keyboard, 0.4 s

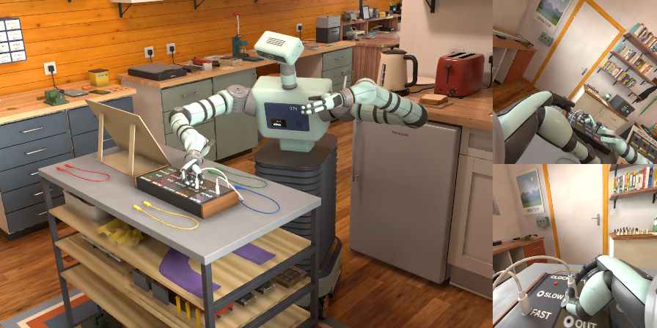R -187 680 1605, 44 60 -67, -77 -13 -62, 2, tips 16 28 91, 16 47 92, 5 38 53. L 189 447 1738, -91 17 38, 36 -13 92, 81, tips 13 10 103, 18 -89 104, 3 -89 105. Base. Camera 748, -1 35 94, 100 4 0

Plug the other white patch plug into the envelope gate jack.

R> a1 x2 index 1 -1 0
